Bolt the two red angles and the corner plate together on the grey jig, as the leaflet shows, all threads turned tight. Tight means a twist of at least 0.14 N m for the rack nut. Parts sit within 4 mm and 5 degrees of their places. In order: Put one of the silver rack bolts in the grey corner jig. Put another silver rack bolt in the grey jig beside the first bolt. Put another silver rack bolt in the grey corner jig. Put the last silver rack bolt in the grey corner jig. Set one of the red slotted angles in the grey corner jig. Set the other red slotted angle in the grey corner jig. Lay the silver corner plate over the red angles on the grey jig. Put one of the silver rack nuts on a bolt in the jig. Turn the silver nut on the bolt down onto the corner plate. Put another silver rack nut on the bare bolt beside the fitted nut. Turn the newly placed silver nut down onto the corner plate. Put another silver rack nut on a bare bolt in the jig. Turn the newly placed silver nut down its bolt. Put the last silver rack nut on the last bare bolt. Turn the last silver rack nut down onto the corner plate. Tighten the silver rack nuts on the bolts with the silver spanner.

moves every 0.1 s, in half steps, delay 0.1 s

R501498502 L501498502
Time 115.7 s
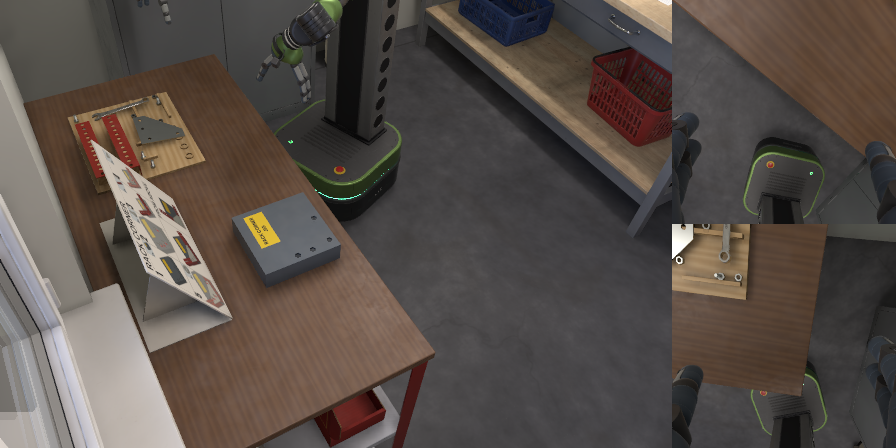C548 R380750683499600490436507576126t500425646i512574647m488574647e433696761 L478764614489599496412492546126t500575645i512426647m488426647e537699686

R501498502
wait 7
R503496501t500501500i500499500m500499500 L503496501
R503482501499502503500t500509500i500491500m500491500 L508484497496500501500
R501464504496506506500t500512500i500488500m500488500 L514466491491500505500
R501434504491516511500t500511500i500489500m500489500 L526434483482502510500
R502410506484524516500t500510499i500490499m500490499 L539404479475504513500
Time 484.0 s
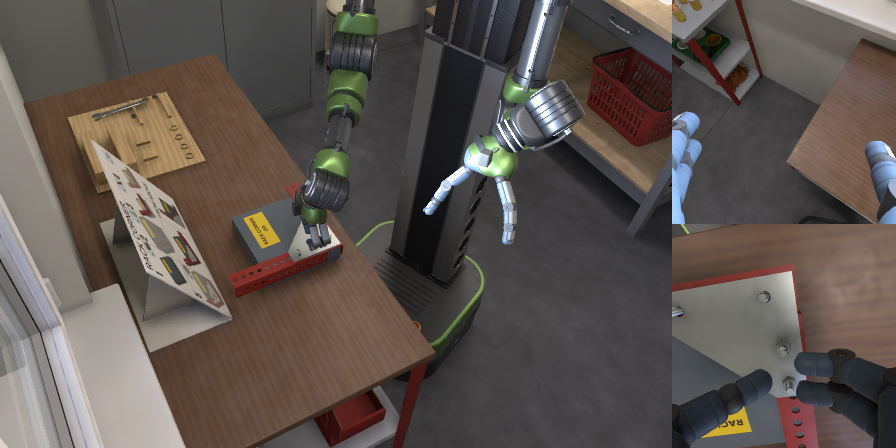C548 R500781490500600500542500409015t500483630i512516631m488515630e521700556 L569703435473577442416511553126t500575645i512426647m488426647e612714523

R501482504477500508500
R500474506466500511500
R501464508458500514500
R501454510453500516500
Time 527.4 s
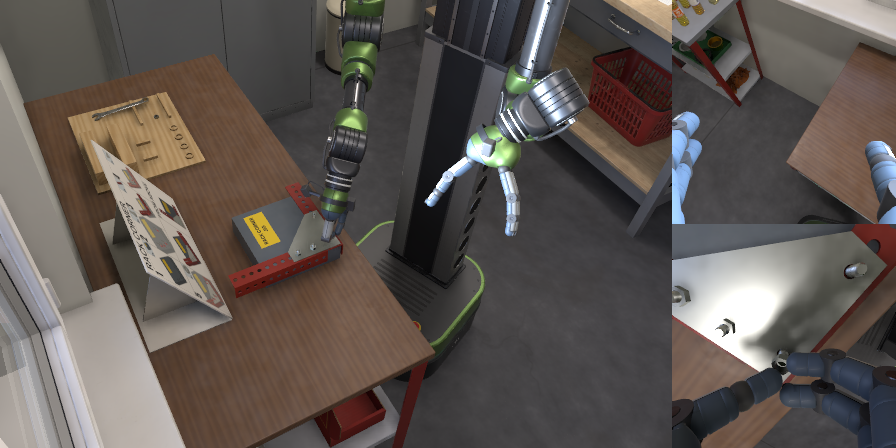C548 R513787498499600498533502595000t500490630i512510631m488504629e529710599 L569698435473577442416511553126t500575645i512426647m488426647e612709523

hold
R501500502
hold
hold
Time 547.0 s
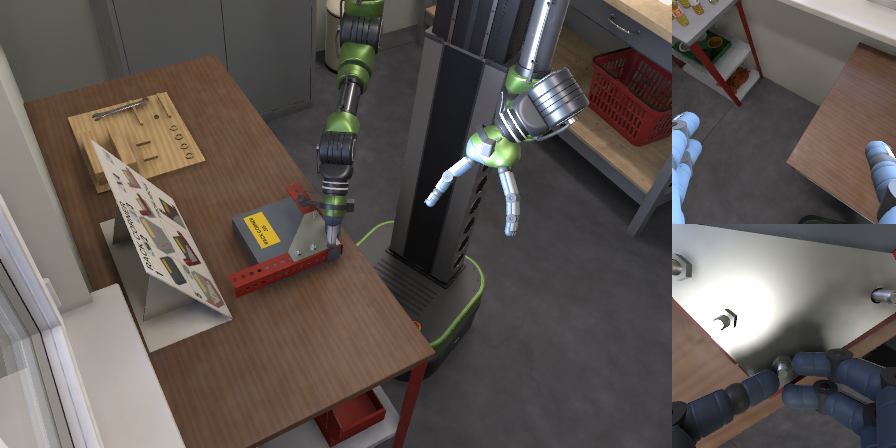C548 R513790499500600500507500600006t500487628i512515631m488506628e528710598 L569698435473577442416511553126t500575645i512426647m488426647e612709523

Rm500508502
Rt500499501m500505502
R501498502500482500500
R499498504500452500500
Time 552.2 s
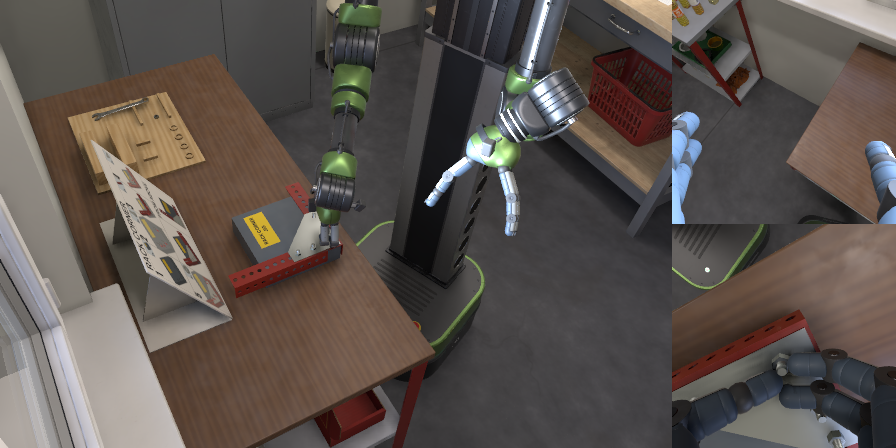C548 R509790498499600499502499400000t500490628i512511631m488503627e523696558 L569698435473577442416511553126t500575645i512426647m488426647e612709523

R508500510501670497500
R509500510501670496500
R511500507499670496500
R512500504499670496500
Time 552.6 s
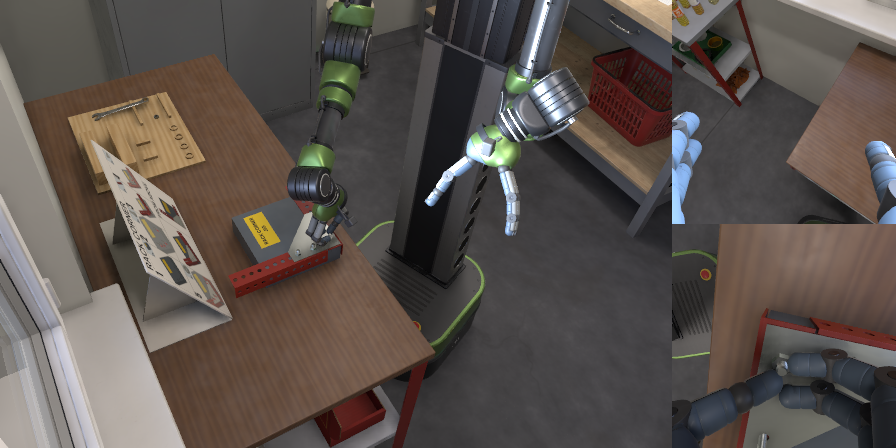C548 R510790500498600500424499435000t500490628i512511631m488503627e518698563 L569698435473577442416511553126t500575645i512426647m488426647e612709523

R511500503499670496500
R513500500497670497500
R512500498497672499500
R509500497497670499500
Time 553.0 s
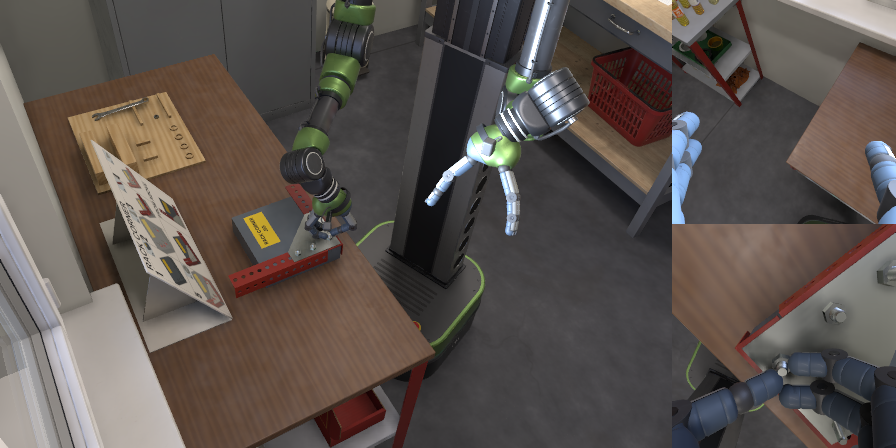C548 R511790501498600501400498505000t500491628i512511631m488503627e520705578 L569698435473577442416511553126t500575645i512426647m488426647e612709523

R508500493497668499500
R506500494495662497500
R504500492494646500500
R502500493494632500500
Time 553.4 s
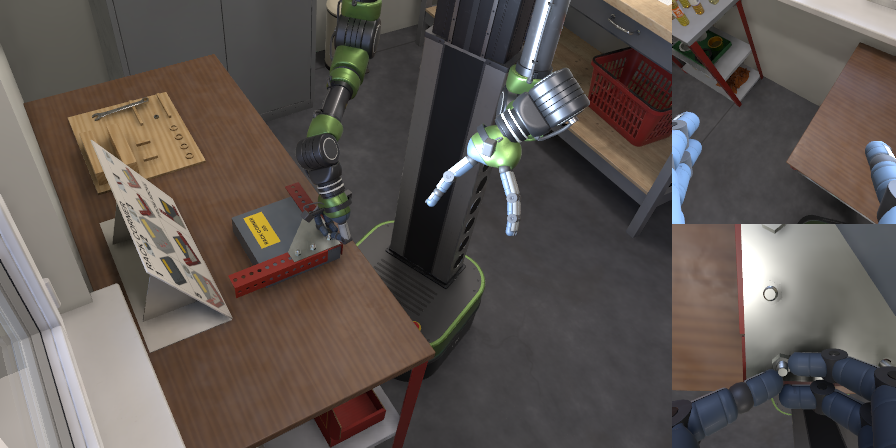C548 R512790500499600503448497586000t500491628i512511631m488503627e525709592 L570698435473577442416511553126t500575645i512426647m488426647e612709523

R500498494494612500500t500504498i500495497
R501498496494578500500t500501499i500499499
Rt500499500i500501500m500501500
R499498498496520501500t500497500i500503500m500503500
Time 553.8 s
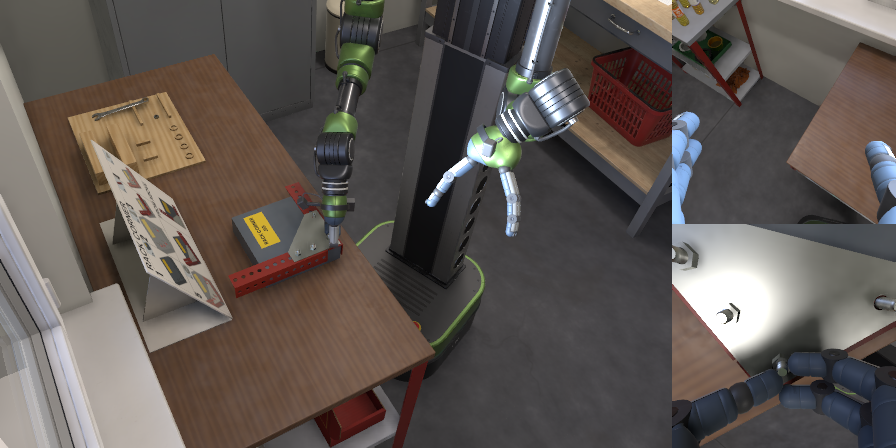C548 R513790499500600501501499600000t500491628i512512631m488503627e528709597 L569698435473577442416511553126t500575645i512426647m488426647e612709523

Rt500496500i500504500m500504500
Rt500495500i500505500m500507501
Rt500496501i500502500m500508502
Rt500497501m500508502
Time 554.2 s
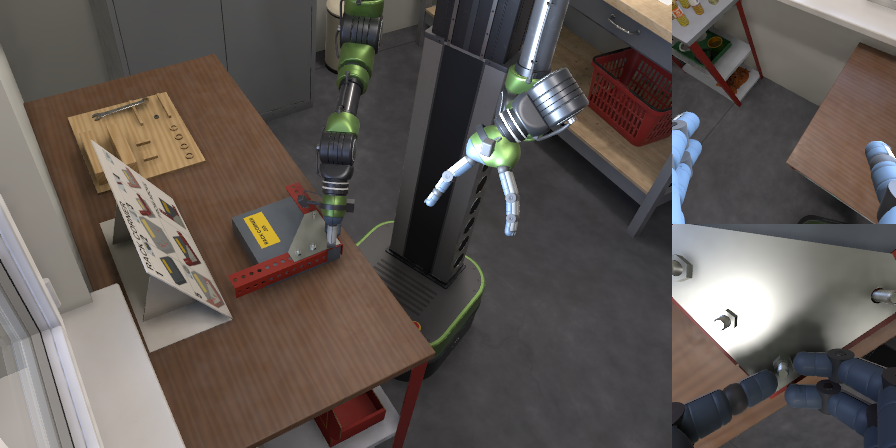C548 R513790499500600500507500600009t500486628i512516631m488508628e528710598 L569698435473577442416511553126t500575645i512426647m488426647e612709523

Rt500498501m500505502
R499500504500490500500m500503502
R500500506500460500500m500502501
R499500509500430500500
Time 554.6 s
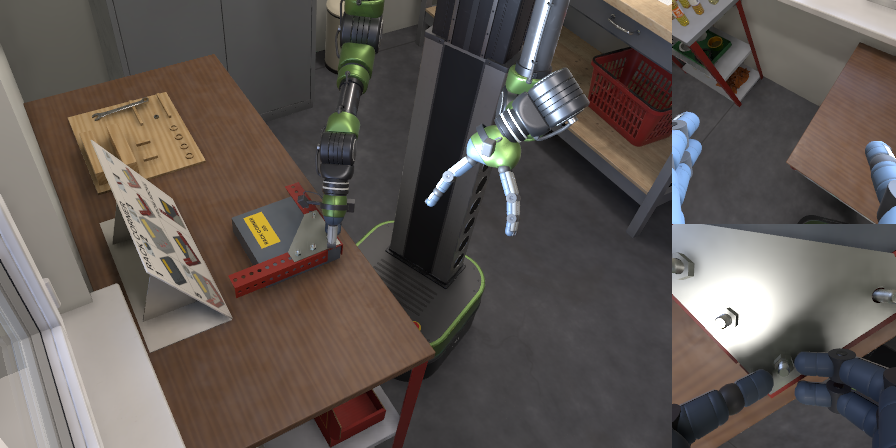C548 R513790499500600500505500600014t500484629i512516631m488515630e528710598 L569698435473577442416511553126t500575645i512426647m488426647e612709523

R498500507500400500500
R497498505499376498500
R497498503497358499500
R494496502497348497500
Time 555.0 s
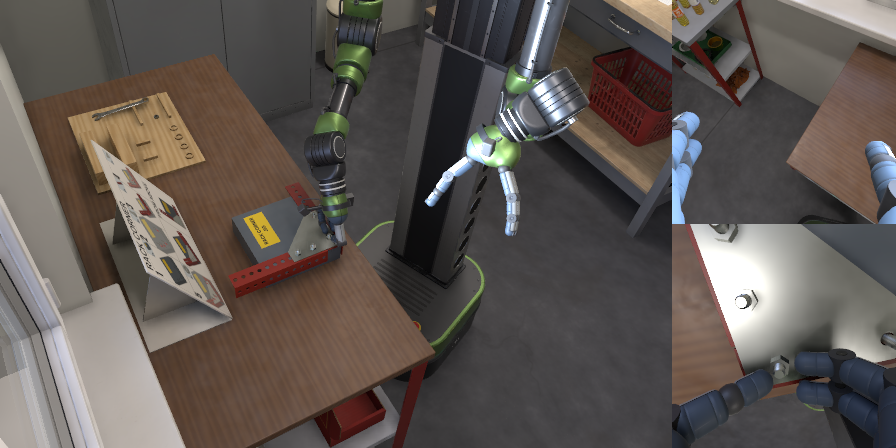C548 R512791500499600502456498590015t500484629i512516631m488516630e527709596 L569698435473577442416511553126t500575645i512426647m488426647e612709523

R494496502497344497500
R494496502499342496500
R494496502499342498500
R494496502499342498500
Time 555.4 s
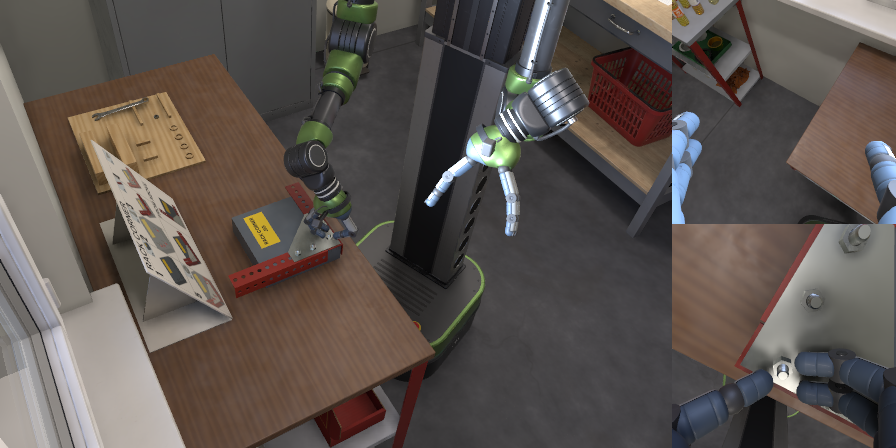C548 R511791500499600500405499531015t500484629i512516631m488516630e522707585 L569698435473577442416511553126t500575645i512426647m488426647e612709523

R494496500501342497500
R494496500502342499500
R495496497502342499500
R495496497502342499500
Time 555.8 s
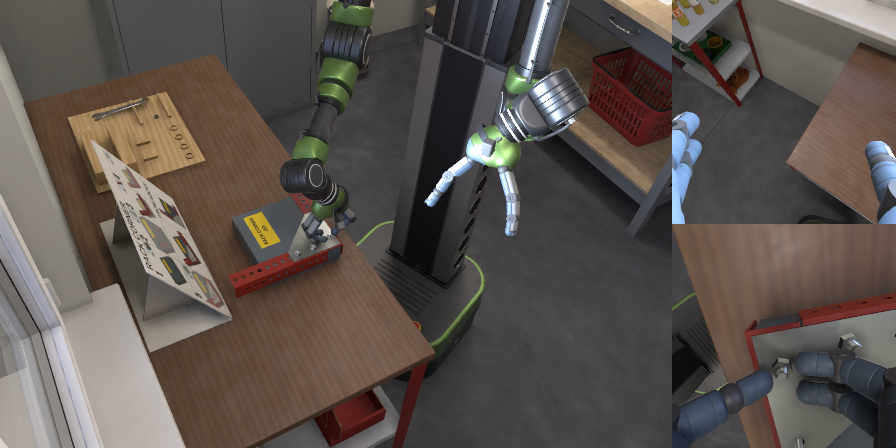C548 R510791500499600499413499451015t500484629i512516631m488516630e518702570 L569698435473577442416511553126t500575645i512426647m488426647e612709523

R497498497504342499500
R499498496504342501500
R502498493503342501500
R502498493503342501500m500503502
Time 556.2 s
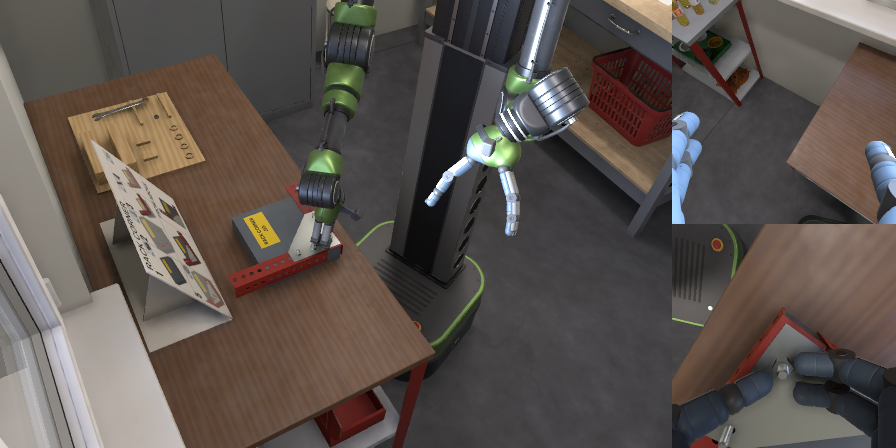C548 R509791499500600499476499403014t500484629i512516631m488514630e520696559 L569698435473577442416511553126t500575645i512426647m488426647e612709523

R503496495503342501500m500501501
R505496496503342501500
R506498498501342502500
R506498500501342502500
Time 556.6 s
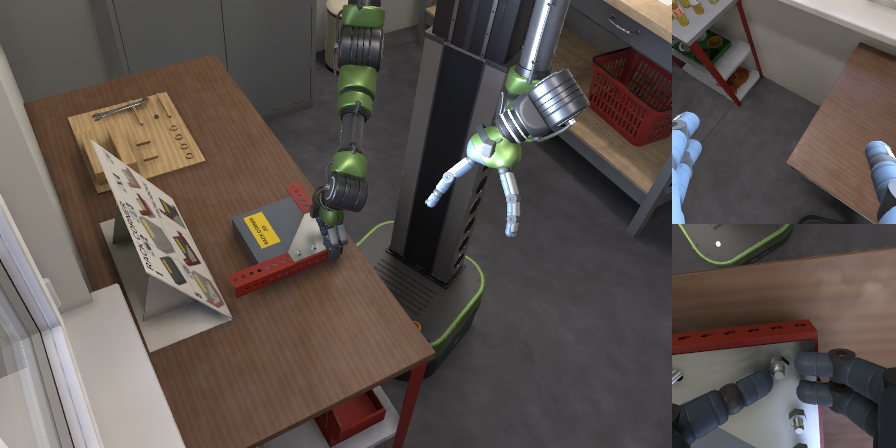C548 R510791497500600499555499417015t500484629i512516631m488516631e525697560 L569698435473577442416511553126t500575645i512426647m488426647e612709523

R507498502501342502500
R507498502501342502500
R508498504501342502500
R506498506499344503500
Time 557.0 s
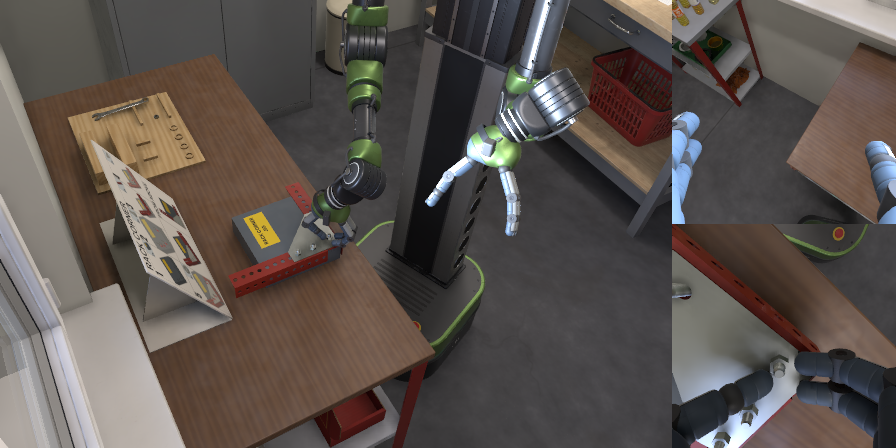C548 R511791497501600500596499474015t500484629i512516631m488516631e529704573 L569698435473577442416511553126t500575645i512426647m488426647e612709523

R507498508499344503500
R505498509498346501500
R503496508496364501500t500504500i500495500m500495500
R501496504496408501500
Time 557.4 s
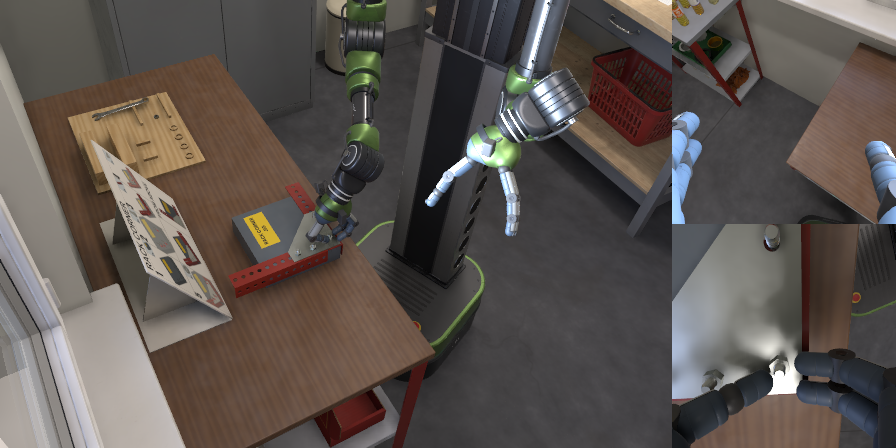C548 R512791498501600502580498561014t500484629i512516631m488516631e529708588 L569698435473577442416511553126t500575645i512426647m488426647e612709523

Rt500505501i500495500m500495500
Rt500505501i500495500m500495500
R499500503498498501500t500505500i500499500m500495500
R499500503t500500499m500495500
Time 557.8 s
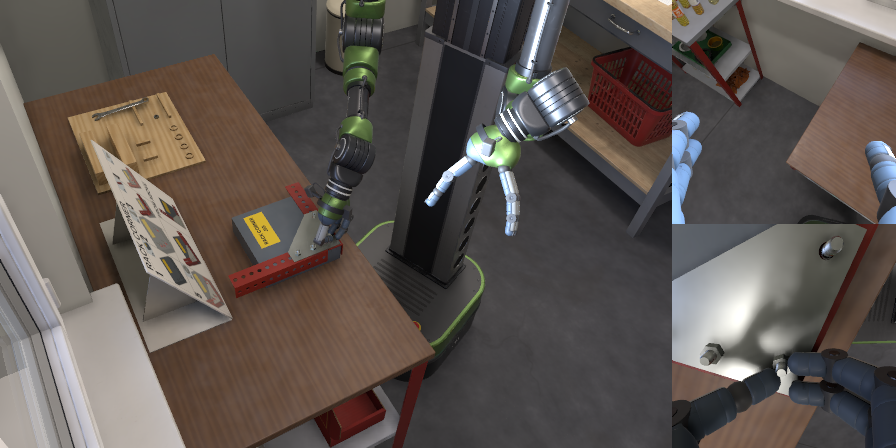C548 R512790498500600500558500581004t500489630i512512632m488509631e529709594 L569698435473577442416511553126t500575645i512426647m488426647e612709523

R499500503500520500500t500502498i500497498m500499499
R498500501500558500500t500505497i500495497m500498498
R497500499500598500500t500508496i500493497m500497497
R495500497500632500500t500509495i500492496m500496497
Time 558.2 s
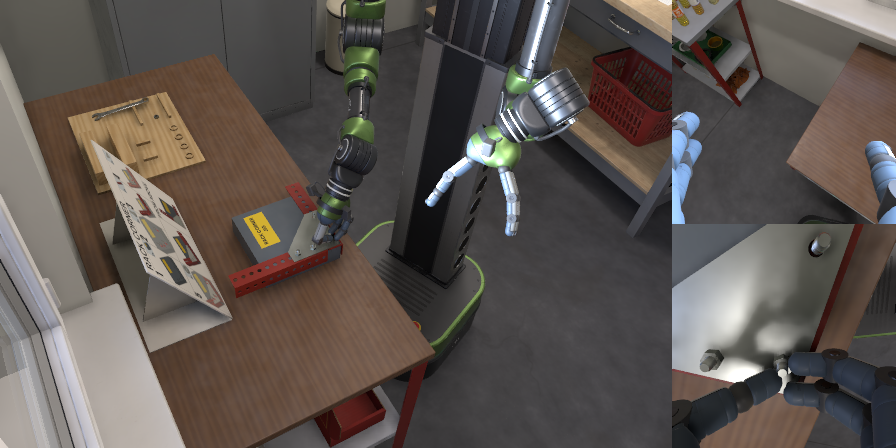C548 R512790498500600500569500572001t500490629i512512631m488506630e529709594 L569698435473577442416511553126t500575645i512426647m488426647e612709523

R491500499500652500500t500507496m500498499
R490500501501662502500t500508495m500499499
R491500503501668502500
R491500505501670502500
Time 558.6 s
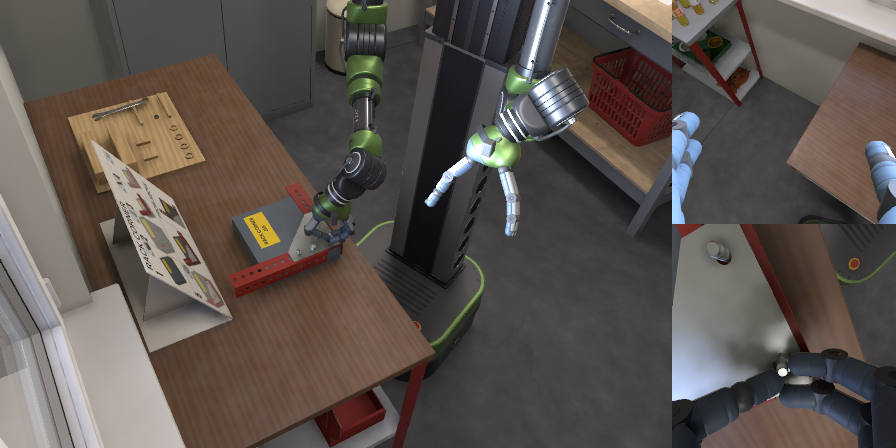C548 R511790497501600500600499504000t500491629i512512631m488503628e530706582 L569698435473577442416511553126t500575645i512426647m488426647e612709523

R492500507503670501500
R493500511503670501500
R496500512504668501500
R497500511504668499500
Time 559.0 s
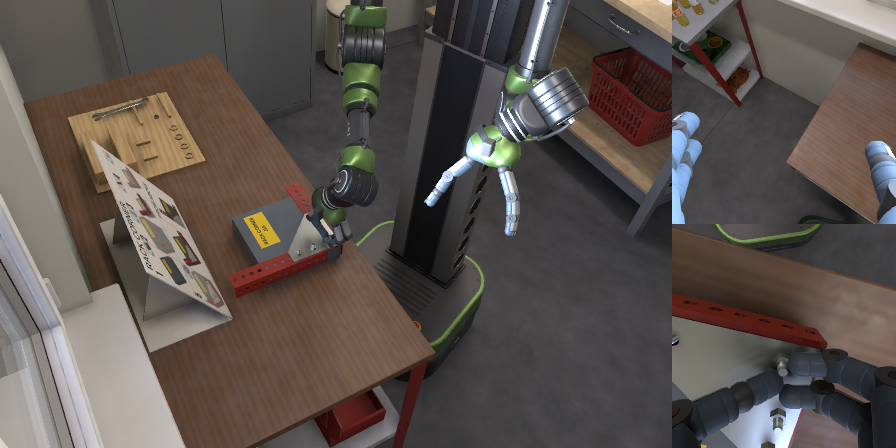C548 R510790497500600498567499426000t500491629i512512631m488503627e528700566 L569698435473577442416511553126t500575645i512426647m488426647e612709523

R500500513502668499500
R502500512501670497500
R504500511501670497500
R506500511501670497500
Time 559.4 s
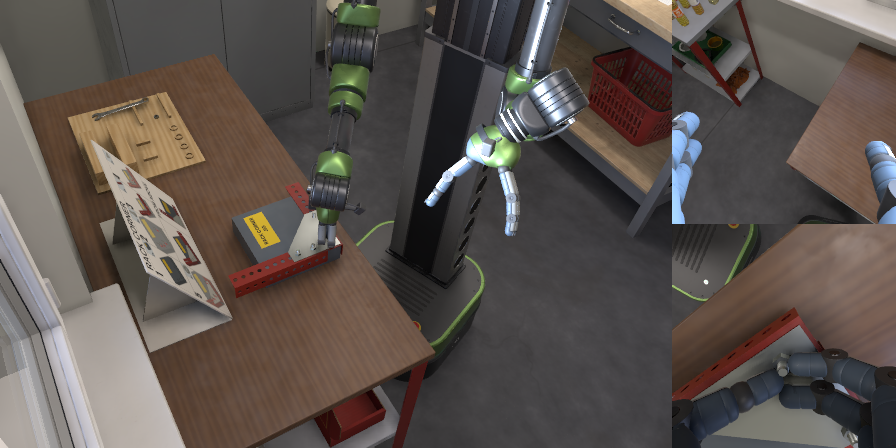C548 R509790499499600499486499401000t500491629i512512631m488503627e522696558 L569698435473577442416511553126t500575645i512426647m488426647e612709523

R507500508501670497500
R511500507499670496500
R510500505499670496500
R511500503497670497500
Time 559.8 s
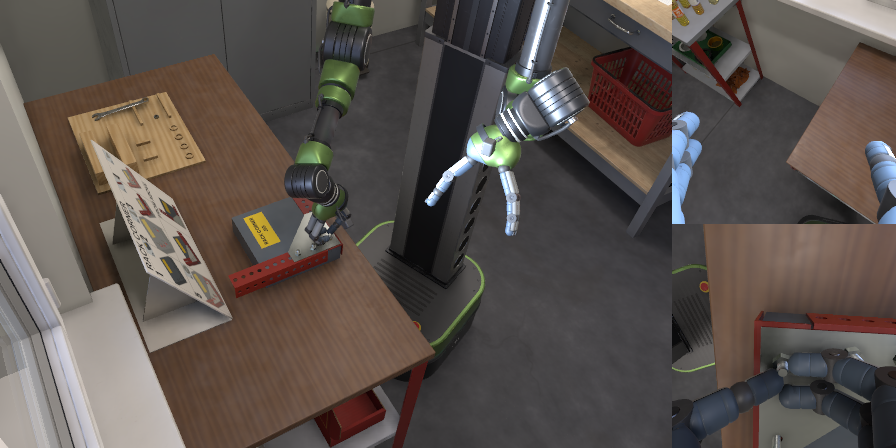C548 R510790500498600500415498447000t500491629i512512631m488503627e518699566 L569698435473577442416511553126t500575645i512426647m488426647e612709523

R511500501497670497500
R510500499497670497500
R509500497497670497500
R509498495497670497500
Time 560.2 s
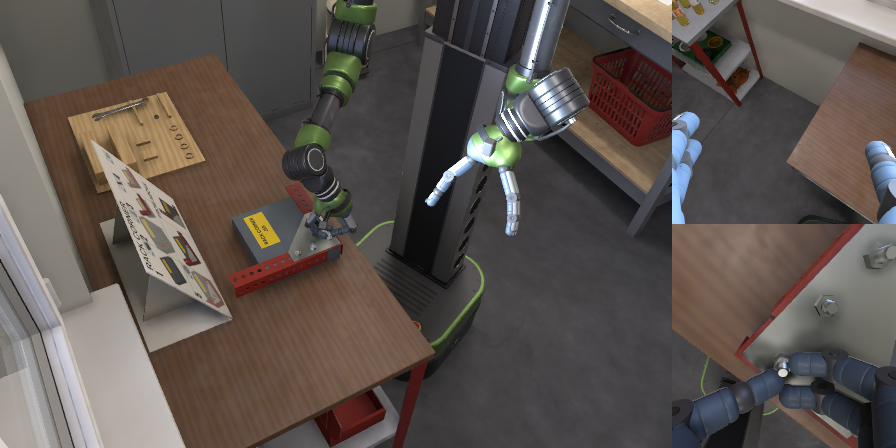C548 R511790501498600501402498521000t500491629i512512631m488503627e521706581 L570698435473577442416511553126t500575645i512426647m488426647e612709523

R506498492496666499500
R504498492496652499500
R501498489494636500500
R497498491494620500500t500505497i500494497
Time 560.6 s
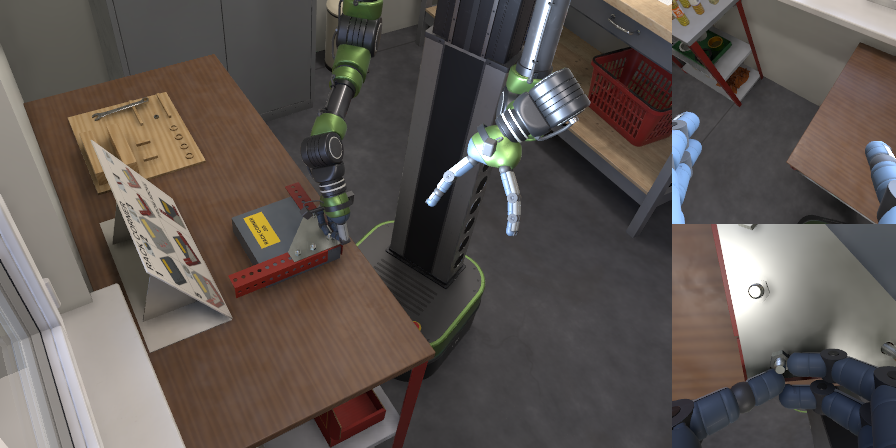C548 R513791500499600503460497592000t500492628i512510630m488503627e526709594 L570698435473577442416511553126t500575645i512426647m488426647e612709523

R494498489492588501500t500501499i500499500
R493496492494554502500t500498500i500502501
R492496494494526502500t500496501i500504501m500502500
Rt500495500i500505500m500504500
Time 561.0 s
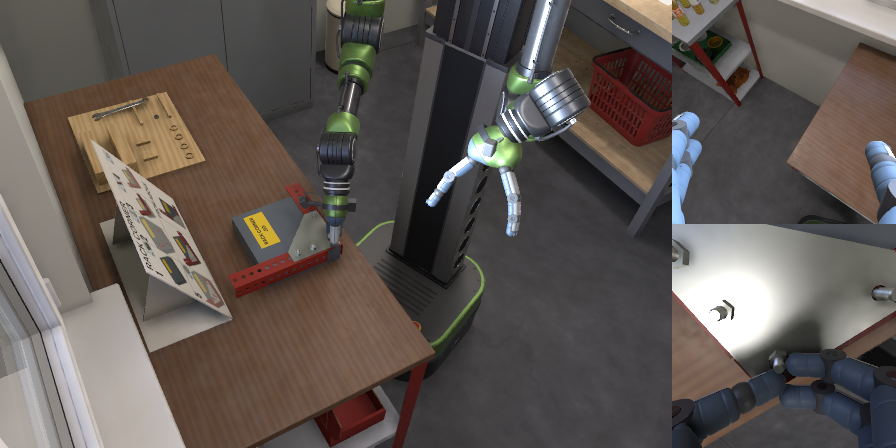C548 R514791499500600501504499600000t500492628i512511630m488503627e528710598 L570698435473577442416511553126t500575645i512426647m488426647e612709523

Rt500495500i500505500m500505500
Rt500495500m500509501
Rt500496501i500501500m500508502
Rt500497501m500506502
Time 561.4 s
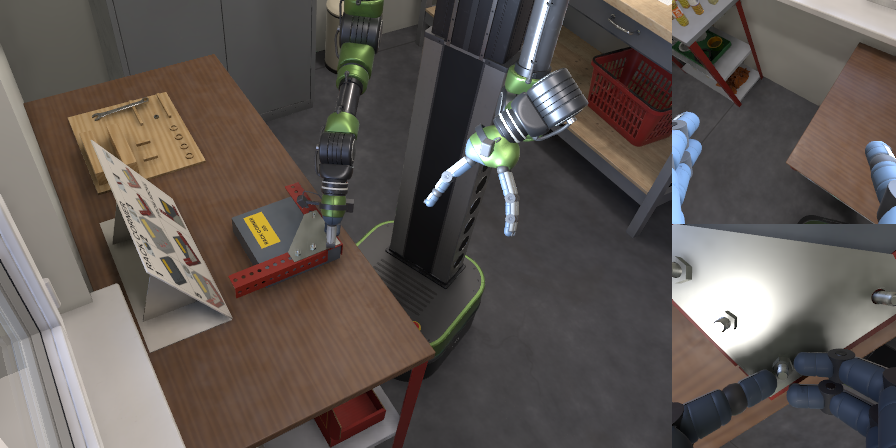C548 R512790499500600500507500600010t500486628i512516630m488510628e528710598 L569698435473577442416511553126t500575645i512426647m488426647e612709523

Rm500504502
hold
R501500502500486500500
R499500503500454500500
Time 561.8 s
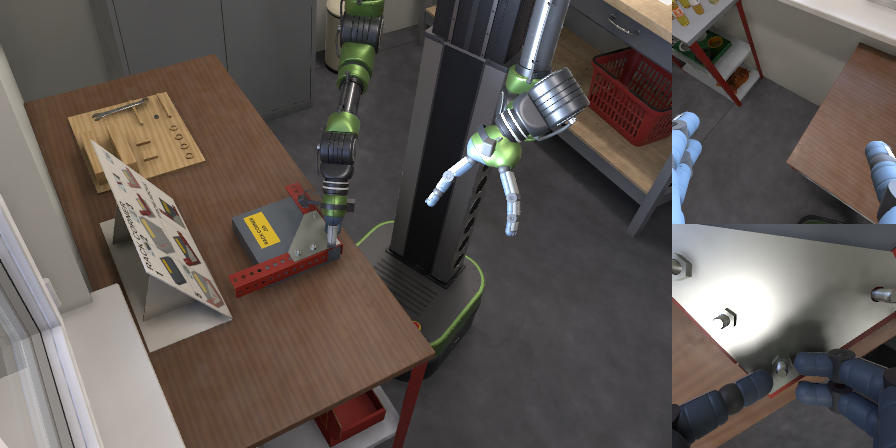C548 R513790499500600500507500600014t500484629i512516630m488515630e528710598 L569698435473577442416511553126t500575645i512426647m488426647e612709523

R499498504500424500500
R500498506500394500500
R497498505499372498500
R497498505497356499500
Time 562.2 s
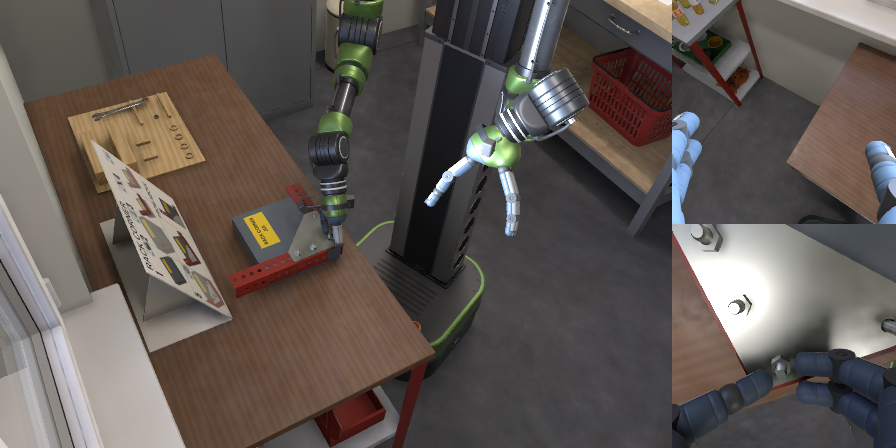C548 R513791500499600501469498595014t500484629i512516630m488515630e528709597 L569698435473577442416511553126t500575645i512426647m488426647e612709523

R494496502497346497500
R494496502497342497500
R494496500499342496500
R494496500499342498500
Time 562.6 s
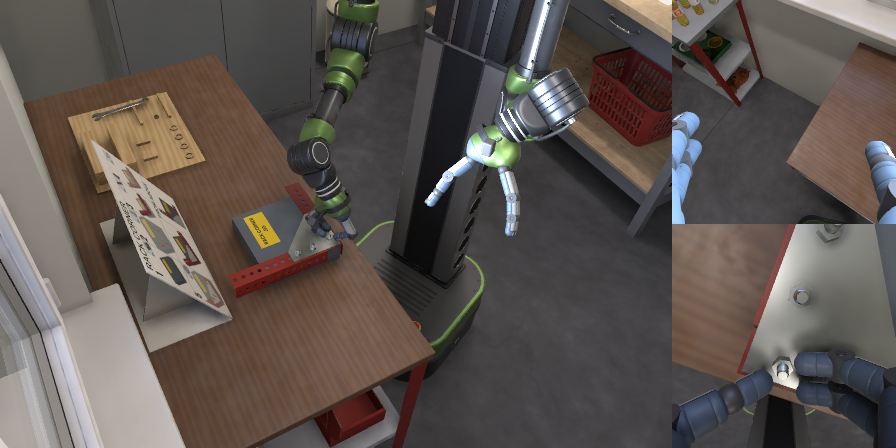C548 R512791500499600501416499555014t500484629i512516630m488515630e523708587 L569698435473577442416511553126t500575645i512426647m488426647e612709523

R492496501499342498500
R494496500501342497500
R494496500502342499500
R496496499502342499500
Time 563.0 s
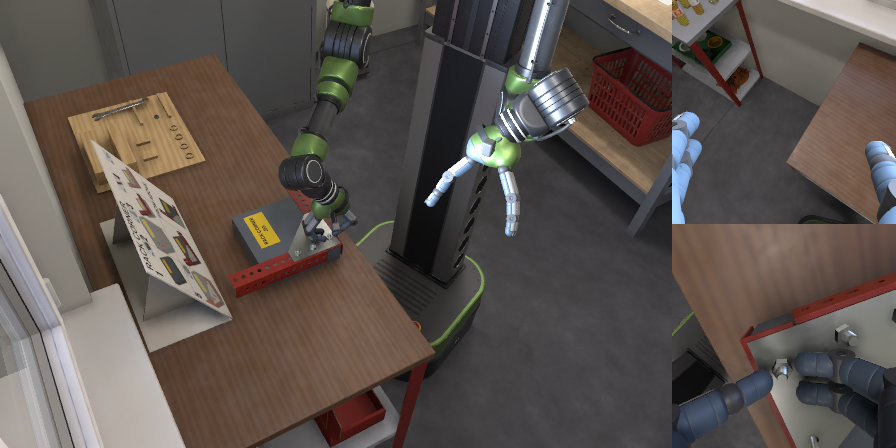C548 R510791500499600499403499476014t500484629i512516630m488515630e519703573 L569698435473577442416511553126t500575645i512426647m488426647e612709523

R497496497502342499500
R499496496502342499500
R499496496503342501500
R500498494503342501500m500503502
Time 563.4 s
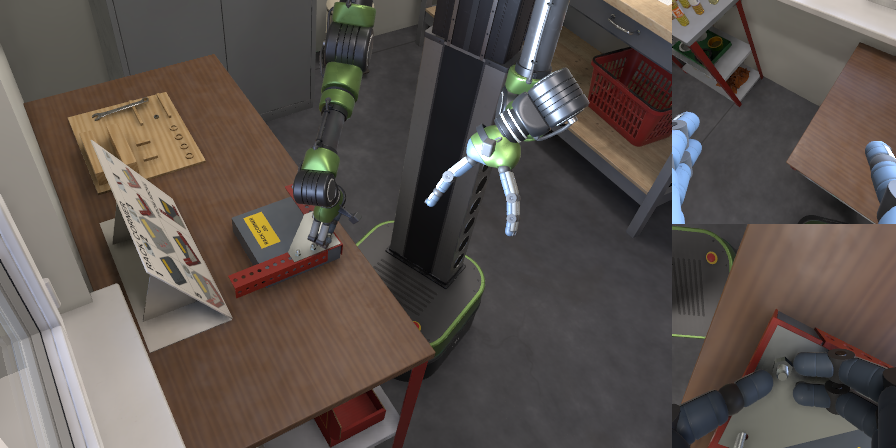C548 R510790499500600499461499408013t500484629i512515630m488513629e519697560 L569698435473577442416511553126t500575645i512426647m488426647e612709523

R501498496503342501500
R503492495503366501500
R502482499503410501500
R501470504
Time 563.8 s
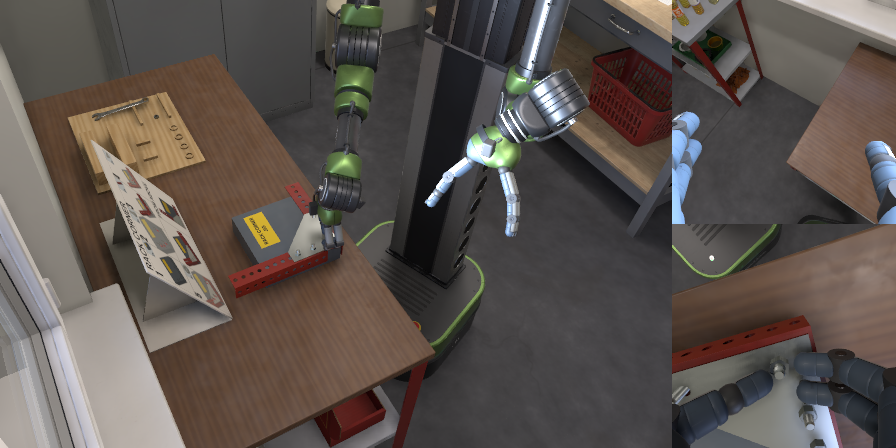C548 R510790498501600499537499407014t500484629i512515630m488516631e524696559 L569698435473577442416511553126t500575645i512426647m488426647e612709523

R499460504
R501456502
R501460502
R501468502
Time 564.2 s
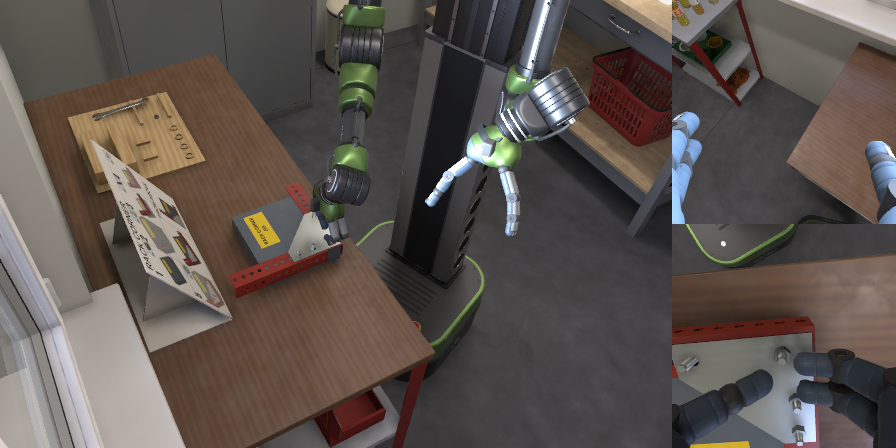C548 R510785498500600500548500413014t500484629i512515630m488516631e526699563 L569698435473577442416511553126t500575645i512426647m488426647e612709523

hold
hold
hold
hold
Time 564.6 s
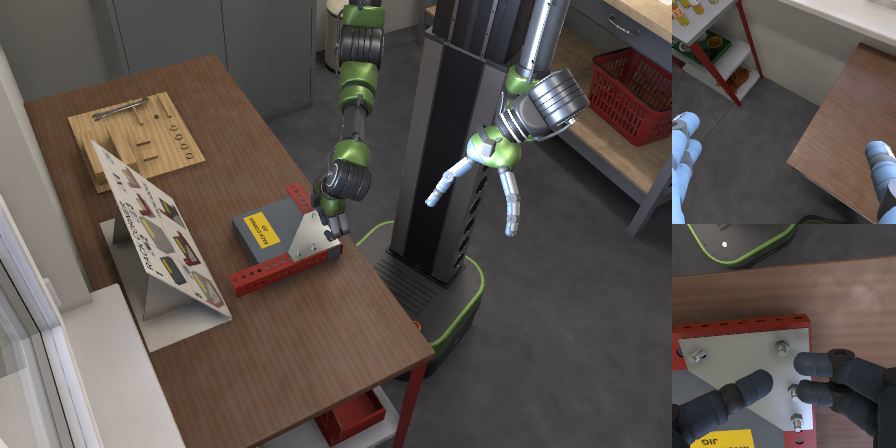C548 R510782498500600500548500413014t500484629i512515630m488516631e526700564 L569698435473577442416511553126t500575645i512426647m488426647e612709523

R499496503494500500500
R499492504486500502500
R496482508475500506500
R492472515465500509500
R475462533461500515500
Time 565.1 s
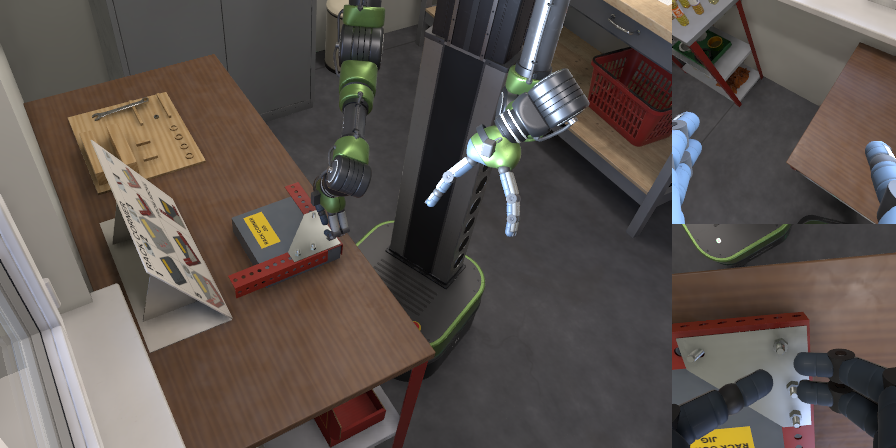C548 R510781498499600495548496413014t500484629i512515630m488516631e526702568 L569698435473577442416511553126t500575645i512426647m488426647e612709523

R455454555462502519500
R428458576473504521500
R408468591486506521500
R397482602492506521500
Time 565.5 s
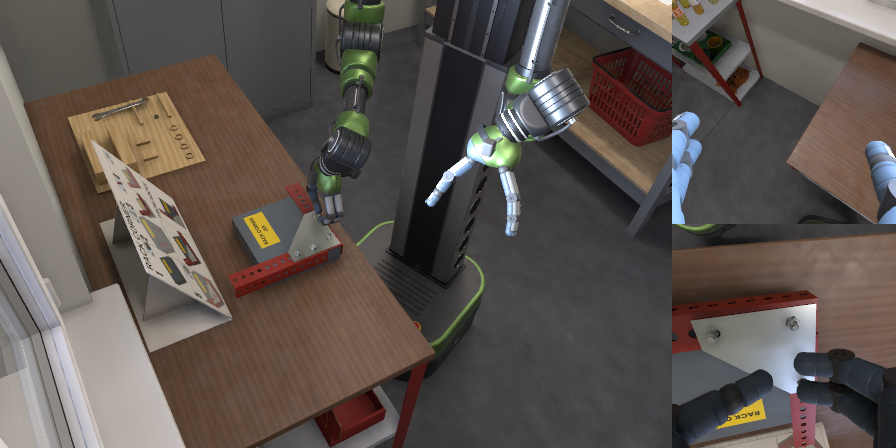C548 R506776502492597478549484414014t500484629i512515630m488516631e528708587 L569698435473577442416511553126t500575645i512426647m488426647e612709523

R392492605493506523500
R391496610492506526500
R391498610490506527500
R392500612492508528500
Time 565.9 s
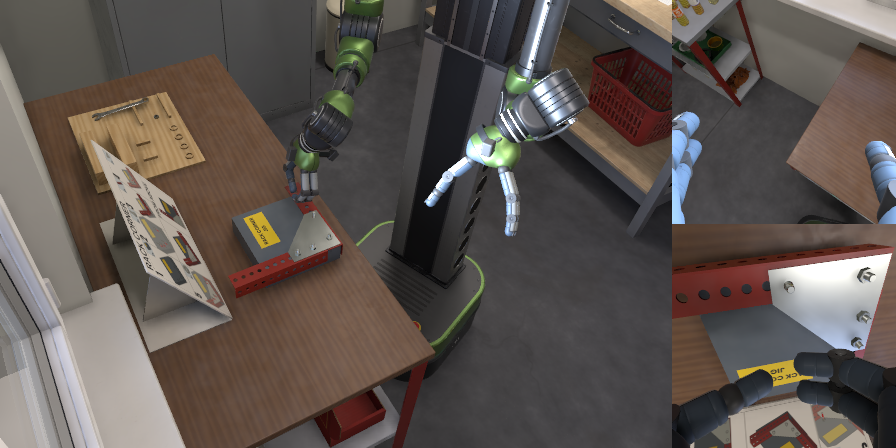C548 R490773516481594473548485414014t500484629i512515630m488516631e529710602 L569698435473577442416511553126t500575645i512426647m488426647e612709523

R391500610494508527500
R392502607497508528500
R392502607498508526500
R393506605496506525500
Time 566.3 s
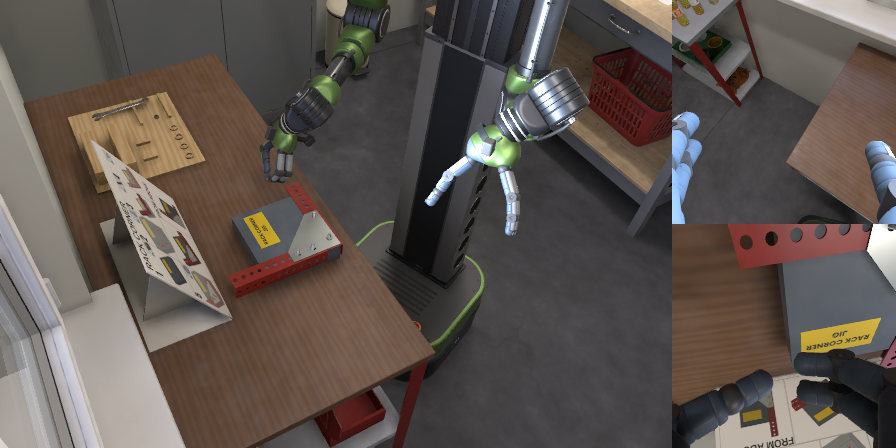C548 R471773534466589470547488412014t500484629i512515630m488516631e533710614 L569698435473577442416511553126t500575645i512426647m488426647e612709523

R397510602494506521500
R416516585495504516500
R440520562496504512500
R466518538496502508500
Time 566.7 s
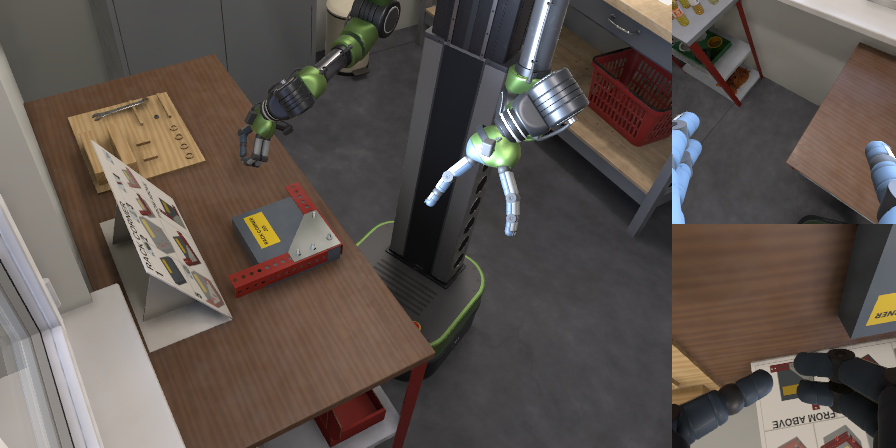C548 R455774549456584469545491411014t500484629i512515630m488516631e539709618 L569698435473577442416511553126t500575645i512426647m488426647e612709523

hold
hold
hold
hold
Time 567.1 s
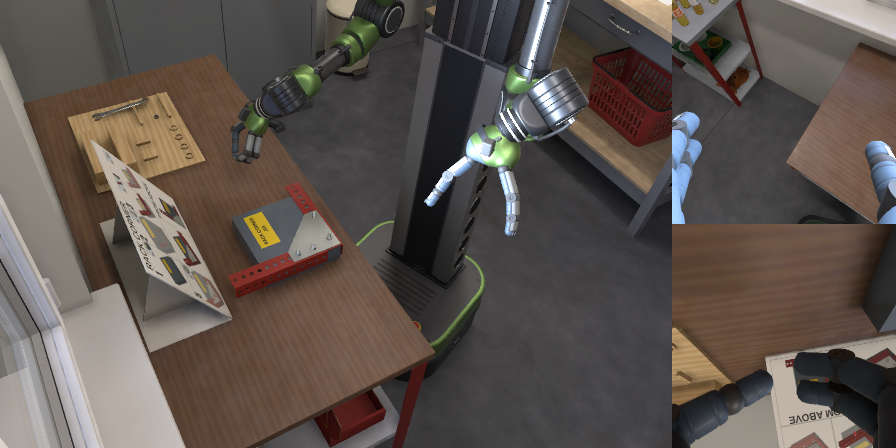C548 R450776553453582468545491411014t500484629i512515630m488516631e540709619 L569698435473577442416511553126t500575645i512426647m488426647e612709523

hold
B498496500
B494484500
B488470500
B485461500
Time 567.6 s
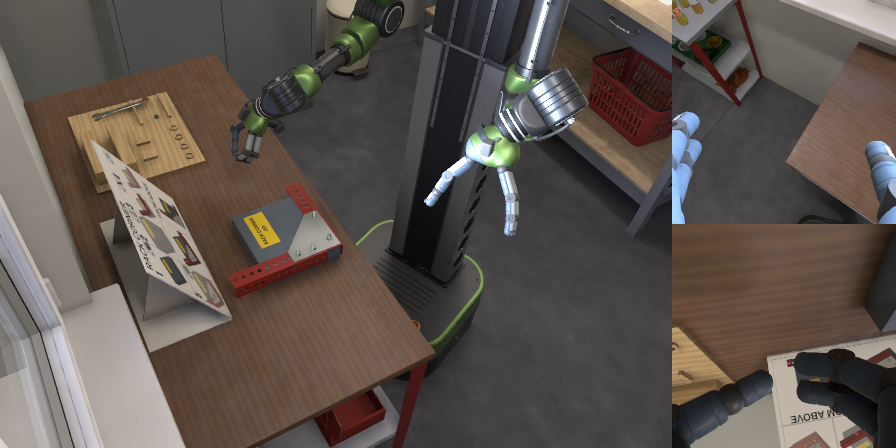C548 R450776554453582468545491411014t500484629i512515630m488516631e539709621 L569698435473577442416511553126t500575645i512426647m488426647e611709525

B485462500
B489471500
hold
hold
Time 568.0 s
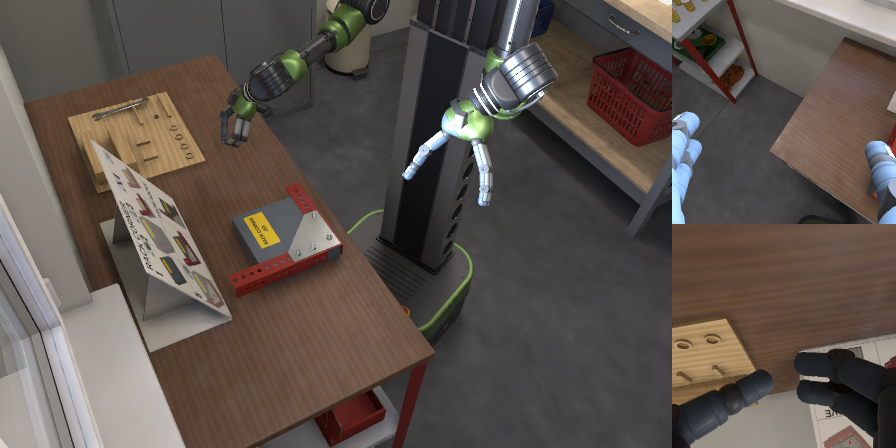C548 R441776571453582467545490411014t500484629i512515630m488516631e532709634 L559696453473576441416511553126t500575645i512426647m488426647e604709539

hold
hold
hold
hold
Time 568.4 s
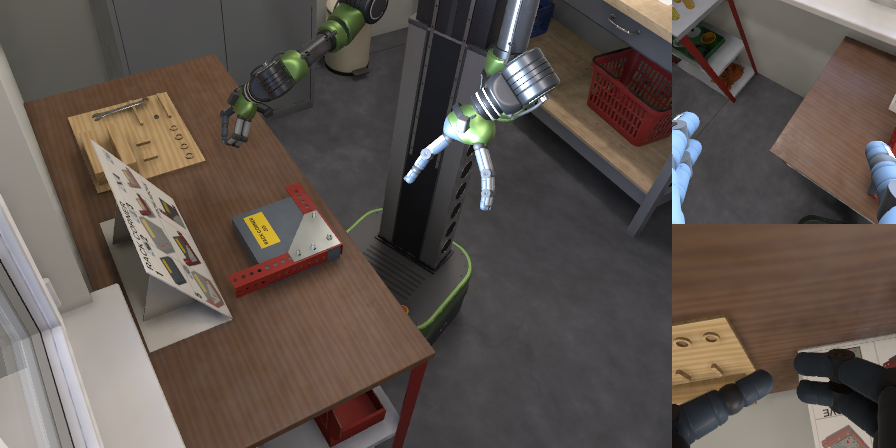C548 R442776569453582468545491411014t500484629i512515630m488516631e531709635 L561698450473577442416510553126t500575645i512426647m488426647e604709538

R494502515
hold
hold
hold
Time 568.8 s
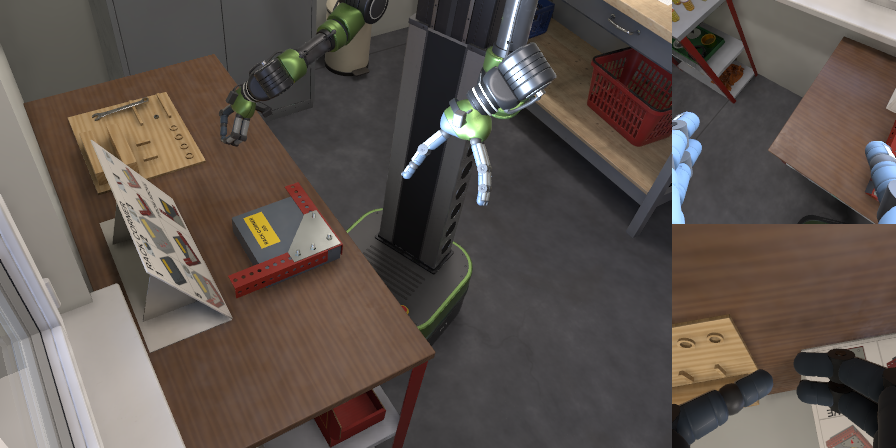C548 R441776570453582467545490411014t500484629i512515630m488516631e531709635 L560697452473576441416511553126t500575645i512426647m488426647e603709539

hold
hold
hold
hold
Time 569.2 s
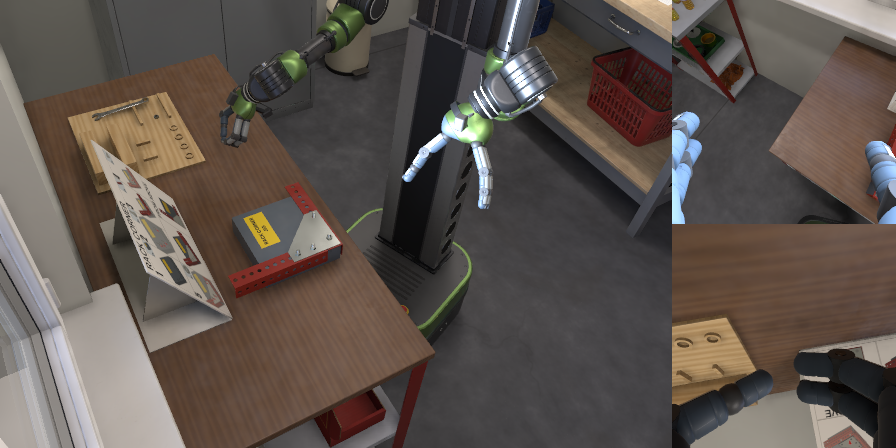C548 R441776569453582468545491411014t500484629i512515630m488516631e531709635 L560698450473577442416511553126t500575645i512426647m488426647e603709539

R499502504 L499500504
R501512502e499512498 L501510502e499512498
R500528500e499530498 L500530500e499530498
R502548499e499548498 L502550499e501548502
